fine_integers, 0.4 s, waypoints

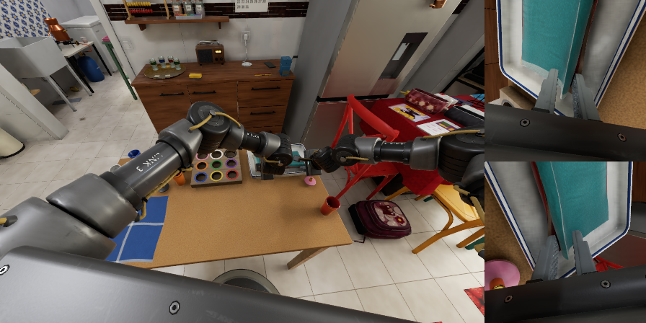R 668 -202 33, 56 15 -81, 79 21 58, 20. L 615 -9 33, 56 14 -82, -79 -21 -58, 20. Base. Camera 127 12 637, 64 10 -76, 15 -99 0
66797,-20176,3349,16354,21262,6811,2004,61535,-880,3250,-20692,15898,-5102,1997,0,0,0

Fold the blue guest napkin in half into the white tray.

63224,-20731,8290,16493,21236,6708,2004,58213,-1447,8229,-20661,16048,-5019,1997,-9,0,-3
